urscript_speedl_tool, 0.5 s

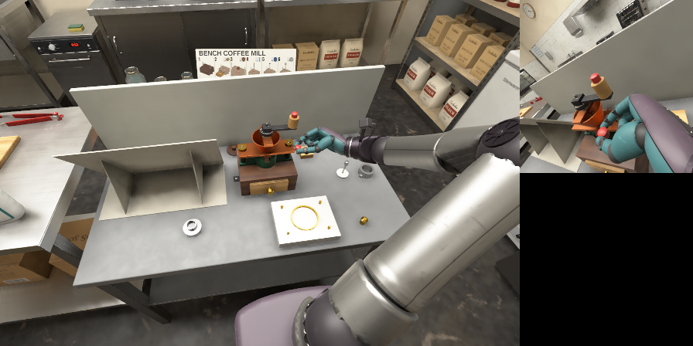R 118 524 539, -91 37 -17, -18 0 98, 3, tips 15 33 124, 17 59 126, 7 45 63, -10 43 56, -22 42 51. Base. Head -9 50. Camera 1483, 0 77 64, 100 0 0

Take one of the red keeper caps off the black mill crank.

speedl(in_tool([-0.142, -0.001, 0.057, -0.09, -0.01, 0.04]), a=5)
rq_move(255)
set_thumb([0.000, 0.000, 0.000])
set_index([0.000, 0.000, 0.000])
set_middle([0.000, 0.000, 0.000])
set_ring([0.000, 0.000, 0.000])
set_little([0.000, 0.000, 0.000])
set_base([0.000, 0.000, 0.000])
set_head([0.00, 0.00])
